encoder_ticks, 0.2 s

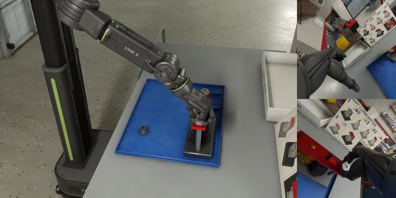R joints 82 60 -116 61 99 -22 6, 595 -497 148, 0 -1 -100, 100 -8 0, 19, tips 10 24 104, 21 55 105, 5 57 105, -9 34 47, -18 35 43. L joints 135 0 -112 88 -80 68 -95, 500 -101 486, 0 0 -100, -100 0 0, 81, tips 13 10 103, 18 -89 104, 3 -90 105, -11 -90 102, -24 -88 86. Torso joints 886. Base. Camera 643 -1302 797, -20 79 -58, 98 22 -4
2982,2732,726,2743,3171,1795,2121,19,10,24,104,21,55,105,5,57,105,-9,34,47,-18,35,43,3584,2044,769,3047,1132,2823,964,81,13,10,103,18,-89,104,3,-90,105,-11,-90,102,-24,-88,86,886,0,0,2048

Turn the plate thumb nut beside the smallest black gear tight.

3032,2722,646,2785,2925,1781,2511,5,16,46,96,18,44,102,5,45,100,-8,35,47,-18,34,43,3584,2040,769,3046,1132,2823,966,81,13,10,103,18,-89,104,3,-90,105,-11,-90,102,-24,-88,86,887,0,0,2048
